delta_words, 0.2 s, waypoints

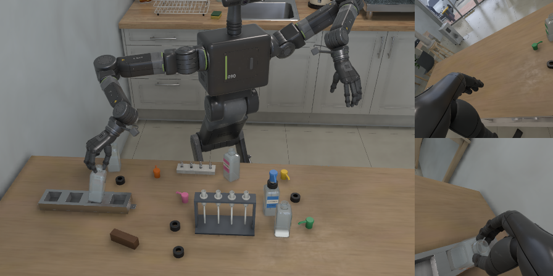R -421 976 1213, -18 97 -18, -75 -25 -61, 20, tips 16 27 124, 24 62 126, 6 61 125, -10 43 56, -22 42 51. L 496 826 1436, 0 100 0, -33 0 94, 96, tips 15 12 123, 21 -106 124, 4 -106 125, -13 -107 122, -28 -104 102. Base. Camera 2014, -1 57 82, 100 2 0

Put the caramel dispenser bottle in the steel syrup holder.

R right 1 down 3 away 1 tipaway 1 tipright 2 close 15t502516496i498490497m500495498r500499500l501499500 L right 0 B500500500
